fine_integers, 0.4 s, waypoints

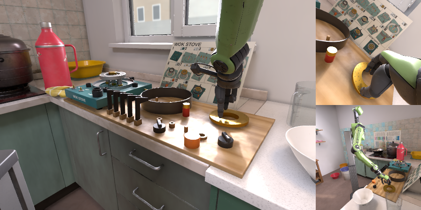R 249 -564 865, 7 -5 -100, 84 -53 9, 44, tips 15 17 124, 24 76 125, 6 77 125, -10 40 66. Base. Camera -286 -295 1097, 93 -10 -35, -12 -99 -2
24937,-56432,86522,26812,14854,621,4425,1507,1706,12434,2373,7606,12531,638,7654,12487,-993,4006,6612,0,0,0

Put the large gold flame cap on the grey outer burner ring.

23009,-57130,84895,26759,14944,649,4431,1495,1718,12434,2364,7589,12528,636,7659,12483,-1043,4052,6593,-3,0,-4
